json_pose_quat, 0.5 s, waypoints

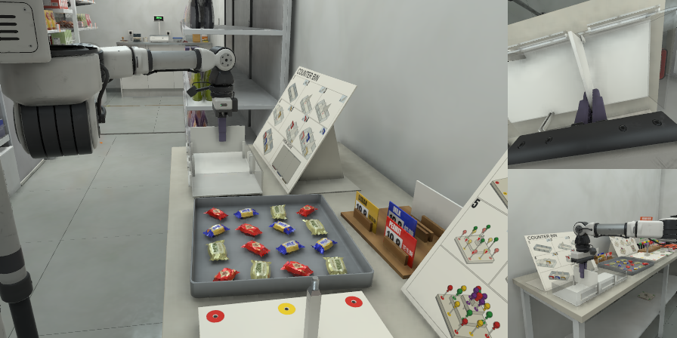R 673 394 926, 1 0 -100, 30 96 1, 3. Base. Camera 228 -662 1247, 44 83 -35, 89 -46 2
{"arm": {"position": [0.673, 0.394, 0.926], "rotation": [0.004, 0.150, 0.989, 0.002], "gripper": 0.003}, "base": [0.000, 0.000, 0.000]}

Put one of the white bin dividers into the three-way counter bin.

{"arm": {"position": [0.673, 0.394, 0.913], "rotation": [0.003, 0.150, 0.989, 0.001], "gripper": 0.000}}
